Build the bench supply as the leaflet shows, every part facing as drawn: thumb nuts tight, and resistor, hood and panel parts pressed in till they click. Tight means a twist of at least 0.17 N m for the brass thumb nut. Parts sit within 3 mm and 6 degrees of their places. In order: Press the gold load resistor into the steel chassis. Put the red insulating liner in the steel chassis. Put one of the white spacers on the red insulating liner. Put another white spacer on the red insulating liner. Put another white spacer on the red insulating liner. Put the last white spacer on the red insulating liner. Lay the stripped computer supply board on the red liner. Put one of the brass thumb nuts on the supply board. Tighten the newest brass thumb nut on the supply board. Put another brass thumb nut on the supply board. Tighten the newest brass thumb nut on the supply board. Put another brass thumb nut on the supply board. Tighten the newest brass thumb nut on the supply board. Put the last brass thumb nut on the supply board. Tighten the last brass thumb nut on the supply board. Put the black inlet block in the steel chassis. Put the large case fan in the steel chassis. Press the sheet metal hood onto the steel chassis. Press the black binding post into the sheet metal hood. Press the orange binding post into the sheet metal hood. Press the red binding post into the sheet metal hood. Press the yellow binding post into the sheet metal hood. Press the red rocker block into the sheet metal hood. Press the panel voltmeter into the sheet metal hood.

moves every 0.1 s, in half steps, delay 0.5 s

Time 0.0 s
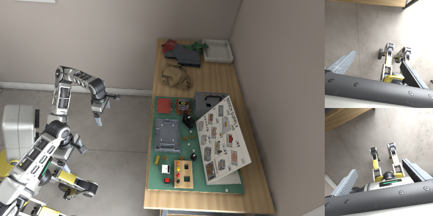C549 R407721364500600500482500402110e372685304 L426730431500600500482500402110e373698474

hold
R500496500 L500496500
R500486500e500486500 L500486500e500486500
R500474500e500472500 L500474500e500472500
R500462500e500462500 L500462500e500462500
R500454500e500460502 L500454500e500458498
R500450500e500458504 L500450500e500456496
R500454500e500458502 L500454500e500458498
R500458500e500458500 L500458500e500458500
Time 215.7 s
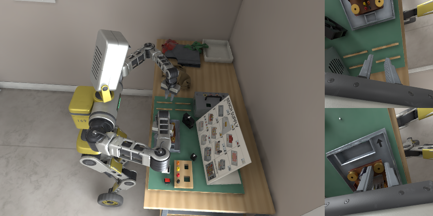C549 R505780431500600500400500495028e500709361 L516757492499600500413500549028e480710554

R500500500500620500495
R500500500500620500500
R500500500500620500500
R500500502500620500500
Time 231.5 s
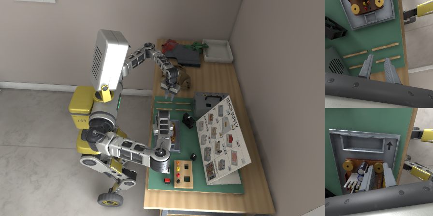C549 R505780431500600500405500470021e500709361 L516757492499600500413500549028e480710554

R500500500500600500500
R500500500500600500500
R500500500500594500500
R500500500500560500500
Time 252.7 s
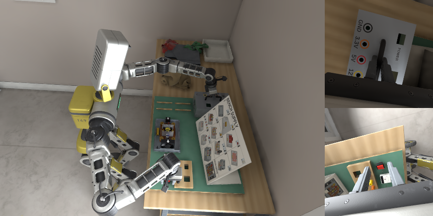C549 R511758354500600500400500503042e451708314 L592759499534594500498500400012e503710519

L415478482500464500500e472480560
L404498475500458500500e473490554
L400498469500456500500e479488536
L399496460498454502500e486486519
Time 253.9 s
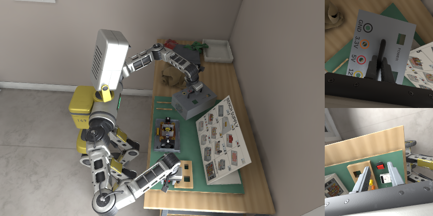C549 R511758354500600500400500503042e451709314 L550736484528593522563500422012e496694531

L434498415500454500500e494450411
L438498412500456500500e487452404
L444496412500458500500e477450401
L458496430500466500500e477464422
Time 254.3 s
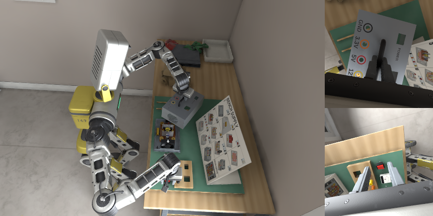C549 R511758354500600500400500503042e451708314 L532735470517594531587500450012e497682518

L472496451500478498500e481478446
L486498477498490500500e488488473
L495496491498496500500
hold
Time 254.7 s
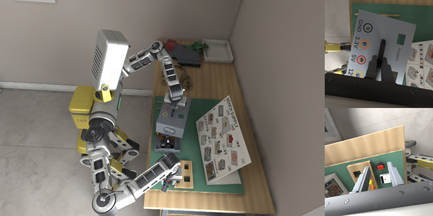C549 R511758354500600500400500503042e451709314 L519736452506594535598501483012e494671498

hold
L500508500
L500520500
L500536502
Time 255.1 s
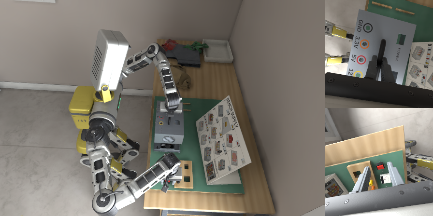C549 R511758354500600500400500503042e451709314 L513735443501594535600500497012e491668491

L500548500
L500556500
L500556500
L500544500
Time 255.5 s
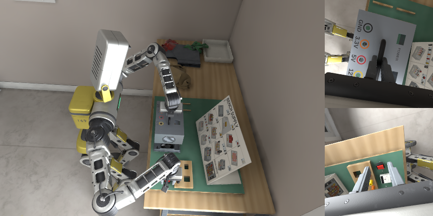C549 R511758354500600500400500503042e451709314 L513737443501594535600500498012e492669491

L498528500
L498510500e501500494
Le496494496
hold
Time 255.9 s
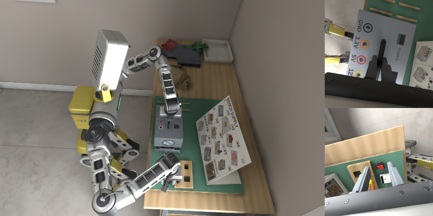C549 R511758354500600500400500503042e451709314 L514748443501594535600500498012e495674490

hold
L500496500
L500498498
L500502498
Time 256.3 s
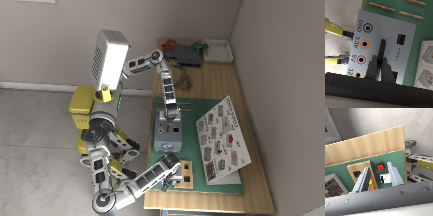C549 R511758354500600500400500503042e451708314 L513754443500594535600500497012e496676489

L500506500
L500506500
L500506500
L500506500
L498508500
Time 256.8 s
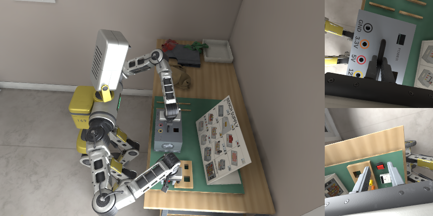C549 R511758354500600500400500503042e451709314 L514755443501594535600500497012e496676489

L500508498
L500508498
L500506498
L500510500
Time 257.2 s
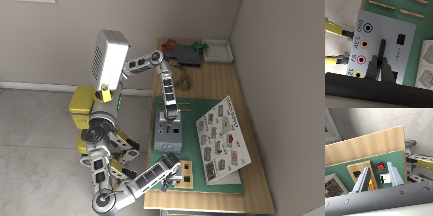C549 R511758354500600500400500503042e451709314 L514757443500594535600501497012e497677488

L502514498
L502518498
L500522500
hold
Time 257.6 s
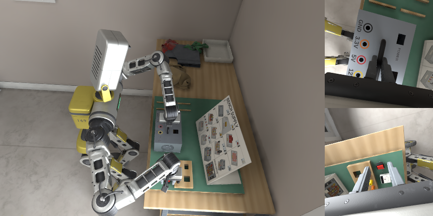C549 R511757354500600500400500503042e451709314 L513758443501594535600500497012e497678488

L502520498
hold
hold
L502508498
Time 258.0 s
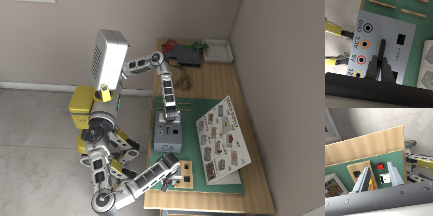C549 R511757354501600500400501503042e451709315 L513759443501594535600500497012e497678488

L502502498498500500512
L502500498
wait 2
R502500502 L498496500
R509506507502496500500 L500484500
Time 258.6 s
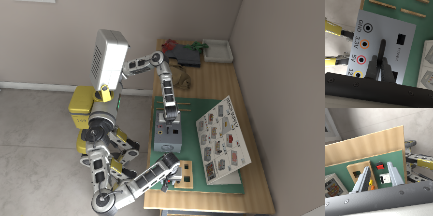C549 R511758354500600500400500503042e451709314 L513759443501594535600500497013e497678488

R523514514502490500493 L500468504
R544526528500480500500 L501444514
R559538540498472500496 L501426530498500502500e480460540
R559554540500472500500 L504446563492500501500e479464578
R549562533500476500500 L505478595490500501500
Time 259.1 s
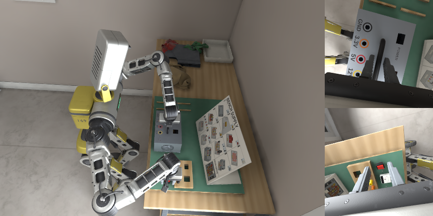C549 R512758355500600500400500503042e452709315 L513758443501594535600500497024e497677488

R532554521500484498500 L506502613488500501500
R515536509 L505512615488500501500
R504518502 L503516615488500501500
R500506500500500500500 L506516613488500501500e455524618
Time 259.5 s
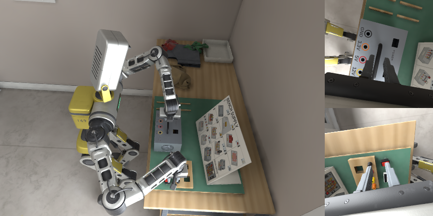C549 R522764361500600500401500487030e464709320 L514745448501594533600500497024e493670498

L506516613488500501500e445528611
L506516613488500501500e438538605
L506516613488500501500e434556602
L506516613488500501500e433572596
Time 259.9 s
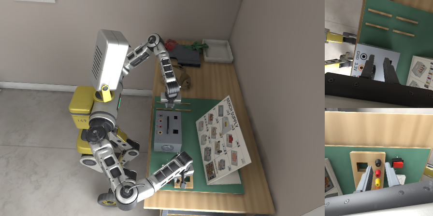C549 R527774365500600500403500477030e469712322 L515746472501597524600500497024e487672526

L506516613488500501500e432582584
L506516613488498501500e427574568
L504518609490498501500e433560548
L503518595492500501500
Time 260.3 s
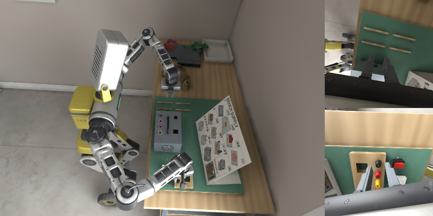C549 R527775365500600500403500477030e469712322 L516749496501599514600500497024e474681550

L504520567494500499500
L503522536
L501514514500500500500
hold
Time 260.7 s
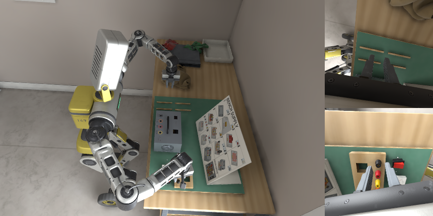C549 R527775365500600500403500477030e469712322 L517753520500600504600500498024e459697564

hold
hold
R500514500
R502528502
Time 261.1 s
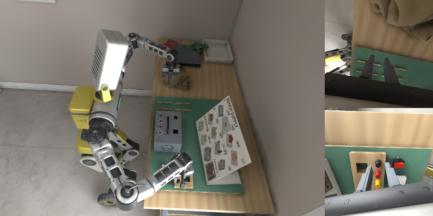C549 R527774365500600500403500477030e469712322 L517757533500600500600500497024e453702567

R502532502
R500526500
R498516500
R498506500500500500469
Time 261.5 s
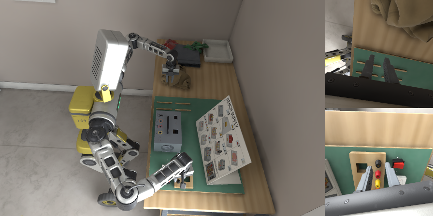C549 R527775365500600500403500477030e469712322 L517757533500600500600500497024e454702567

R500500500
hold
hold
R500498500
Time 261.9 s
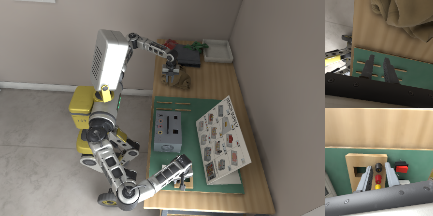C549 R527781365500600500403500477030e470714323 L517757533500600500600500497024e454702567

R500484500
R500464502e498480500 Le500498500
R497434510500498500500
R494410524
R487408551500496500500
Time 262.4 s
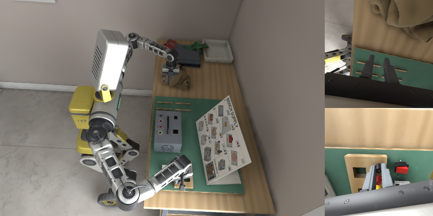C549 R527781365500600500403500477013e470714323 L517757533500600500600500497024e454702567

R481420579500494500500
R477440600500492502500
R473458612500492502500
R473470616500490500500e555472553
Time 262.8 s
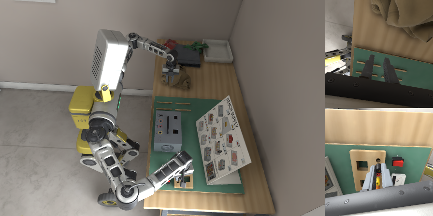C549 R527768367500600501403501477013e470709323 L517757533500600500600500497024e454702567

R471472616500490500500e555468561
R471472618500492500500
R471472618502492500500
R473472616502490500500
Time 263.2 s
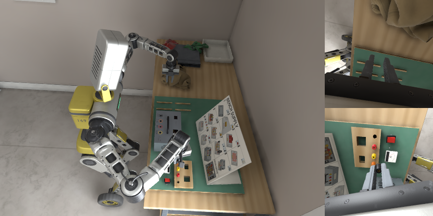C549 R522754388500600500404500471013e478704330 L517757533500600500600500497024e454702567

R473472616502490500500
R471470618500492500500
R471472618500492500500e529470603
R471476616502490500500e520472606
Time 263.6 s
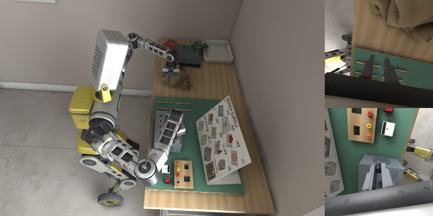C549 R515748413500600500406500465013e490697345 L517757533500600500600500497024e454702567

R473486612502490500500
R477512594502492500500
R483538573
R490560545502496498500
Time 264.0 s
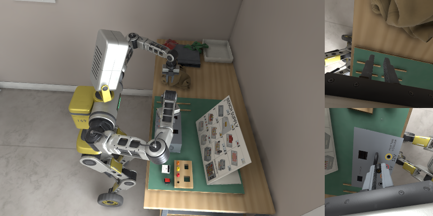C549 R509742438500600499409500459013e498692367 L517757533500600500600500497024e454702567

R496568522
R497560508
R500542502
R500522500
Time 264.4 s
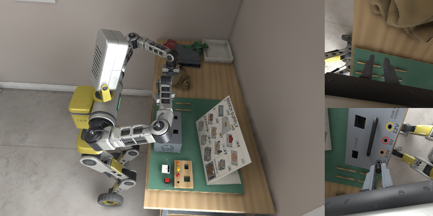C549 R504744459500600500411500454013e501691386 L517757533500600500600500497024e454702567

hold
hold
hold
R500500500
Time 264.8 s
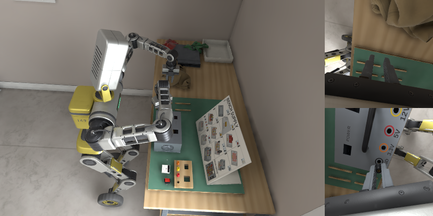C549 R503756462501600501412501453013e502697389 L517757533500600500600500497024e454702567

R500504500
R500508500
R500510500
R498510500
R498510500
R500510500
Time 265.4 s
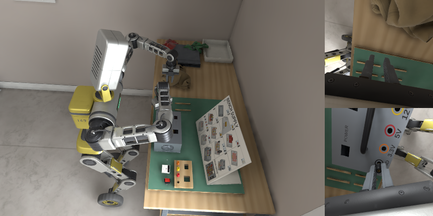C549 R503757462501600501412501453013e502698389 L517757533500600500600500497024e454702567

R500510498
R500510498
R500510500
R500510500
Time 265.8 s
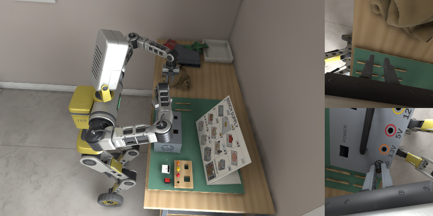C549 R503759462501600501412501453013e503699389 L517757533500600500600500497024e454702567

R500512500
R500516500
R500520500
R500522500
